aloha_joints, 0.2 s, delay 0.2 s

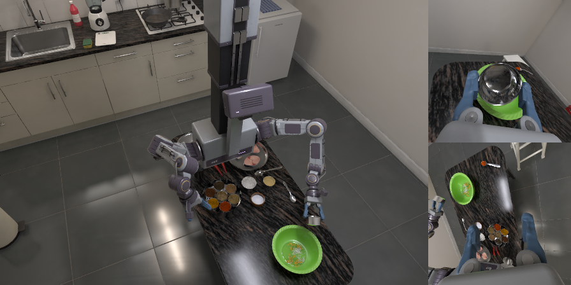R joints 163 33 37 75 80 -60 121, 402 -293 1239, 28 28 -92, 4 -96 -28, 72. L joints 129 43 3 107 -40 15 114, 517 238 1007, 84 -47 -28, -46 -88 9, 68. Torso joints 479. Base. Camera 938 -471 2305, -60 27 -76, 39 92 1
[2.249, 0.744, 0.058, 1.872, -0.701, 0.269, 1.985, 0.95, 2.846, 0.580, 0.638, 1.309, 1.395, -1.055, 2.104, 1.00, 0.479, 0.000, 0.000, 0.000]

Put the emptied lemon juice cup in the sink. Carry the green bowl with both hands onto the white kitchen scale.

[2.680, 0.751, -0.287, 2.026, -0.397, 0.136, 2.210, 0.82, 2.845, 0.583, 0.640, 1.312, 1.394, -1.051, 2.107, 1.00, 0.479, 0.000, 0.000, 0.000]
